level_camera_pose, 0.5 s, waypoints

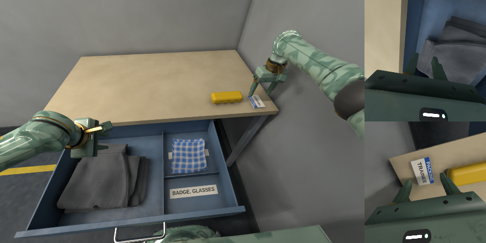R 358 420 501, 0 100 0, -100 0 -9, 72. L -282 437 255, 2 91 42, 9 42 -90, 35. Base. Head -6 52. Camera 1281, 0 79 62, 100 0 0
R590605375500600500400500491072 L430609314502591542509542410035 B500500500 E500500

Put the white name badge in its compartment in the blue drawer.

R590616375501600500401500490068
